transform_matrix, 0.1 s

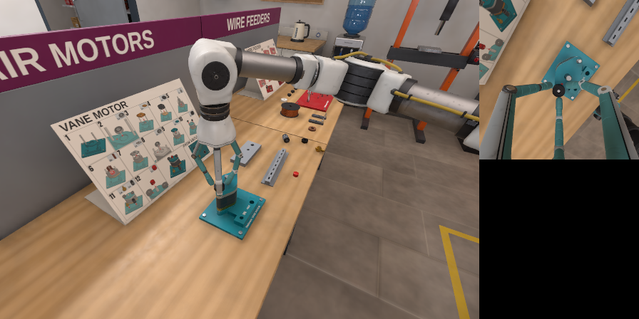R 642 -142 972, 0 -4 -100, -100 2 0, 33, tips 0 -23 199, 20 11 200, -20 12 200. Base. Camera 442 228 1377, 29 -74 -61, -92 -40 4
matrix: -0.022 -1.000 -0.005 0.642 -0.999 0.022 -0.044 -0.142 0.044 0.004 -0.999 0.972; gripper: 0.033; thumb: 0.000 -0.023 0.199; index: 0.020 0.011 0.200; middle: -0.020 0.012 0.200
base: 0.000 0.000 0.000

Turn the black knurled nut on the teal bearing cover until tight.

matrix: -0.013 -1.000 0.001 0.643 -1.000 0.013 0.001 -0.142 -0.001 -0.001 -1.000 0.968; gripper: 0.024; thumb: 0.000 -0.019 0.200; index: 0.015 0.008 0.200; middle: -0.015 0.009 0.200
